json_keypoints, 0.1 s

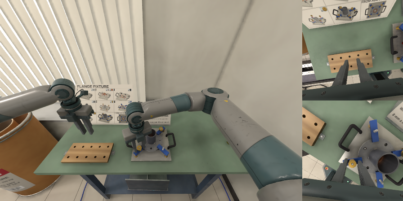R 440 66 213, 0 0 -100, 45 -89 0, 36. L 485 342 296, 0 0 -100, 0 -100 0, 29. Base. Head 0 35. Camera 143 3 747, 81 0 -58, 0 -100 0
{"right": {"points": [440.7, 66.0, 333.2, 427.9, 91.4, 213.3, 453.0, 41.1, 213.1]}, "left": {"points": [485.4, 342.2, 415.7, 485.4, 318.1, 295.7, 485.4, 366.8, 295.7]}, "base": [0.0, 0.0, 0.000], "head": [0.000, 0.619]}

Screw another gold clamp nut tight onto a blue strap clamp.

{"right": {"points": [440.8, 66.1, 333.1, 417.3, 77.3, 213.2, 463.4, 54.8, 213.0]}, "left": {"points": [485.4, 341.9, 415.7, 485.4, 317.9, 295.7, 485.4, 366.6, 295.8]}, "base": [0.0, -0.1, 0.000]}
